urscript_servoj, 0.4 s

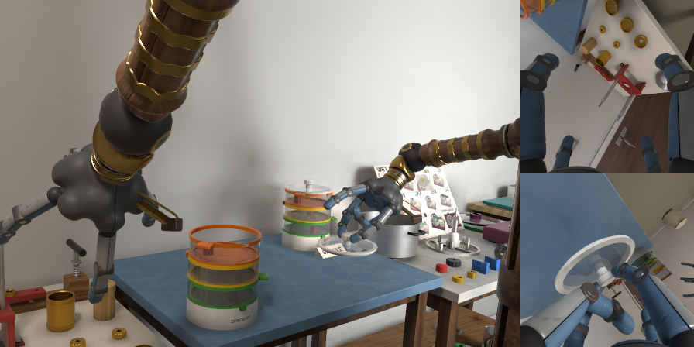R joints -23 -24 38 93 65 -74 -97, 401 -254 131, 30 67 -68, 27 62 73, 56, tips 0 34 121, 24 -1 184, 0 110 179, -23 -1 183. L joints 102 70 -139 105 -2 -5 56, 524 468 261, 72 -26 -64, -60 22 -77, 195, tips 0 110 179, 110 0 179, 0 -110 179, -110 0 179. Torso joints 696. Base. Camera -137 949 480, 56 -81 -16, -82 -57 5
servoj([-0.4003, -0.4242, 0.6599, 1.6305, 1.1261, -1.2921, -1.6933]) # right
rq_move(182) # right
set_thumb([0.000, 0.034, 0.121]) # right
set_index([0.024, -0.001, 0.184]) # right
set_middle([0.000, 0.110, 0.179]) # right
set_ring([-0.023, -0.001, 0.183]) # right
servoj([1.7850, 1.2187, -2.4238, 1.8259, -0.0413, -0.0896, 0.9770]) # left
rq_move(0) # left
set_thumb([0.000, 0.110, 0.179]) # left
set_index([0.110, 0.000, 0.179]) # left
set_middle([0.000, -0.110, 0.179]) # left
set_ring([-0.110, 0.000, 0.179]) # left
set_torso([0.696])
set_base([0.000, 0.000, 0.0000])

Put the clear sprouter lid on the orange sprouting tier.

servoj([-0.3954, -0.4349, 0.4600, 1.8170, 1.0302, -1.2053, -1.4388]) # right
rq_move(181) # right
set_index([0.011, -0.001, 0.178]) # right
set_ring([-0.010, -0.001, 0.178]) # right
servoj([1.7857, 1.2189, -2.4242, 1.8275, -0.0415, -0.0911, 0.9767]) # left
